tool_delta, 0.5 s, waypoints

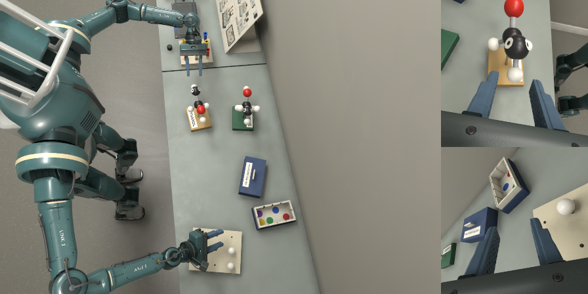R 69 1164 109, 80 48 36, 3 56 -83, 40. L -44 1099 782, 6 65 -76, -100 0 -7, 40. Base. Camera 1292, 6 93 37, 100 -6 0

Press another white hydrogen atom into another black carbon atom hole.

R526604491490488428500 L495503495507501494500 B500500500
